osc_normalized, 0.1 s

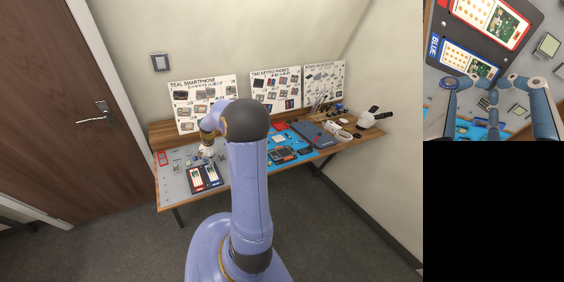R 471 -14 38, 0 -1 -100, 100 1 0, 14, tips 0 -16 133, 13 8 132, -13 8 132. Base. Camera 17 125 648, 69 -23 -69, -32 -95 0

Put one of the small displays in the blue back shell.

[0.091, -0.051, 0.003, -0.001, -0.001, -0.022, 0.42, 0.000, -0.033, 0.000, 0.030, 0.015, 0.001, -0.030, 0.015, 0.001, 0.000, 0.000, 0.000]
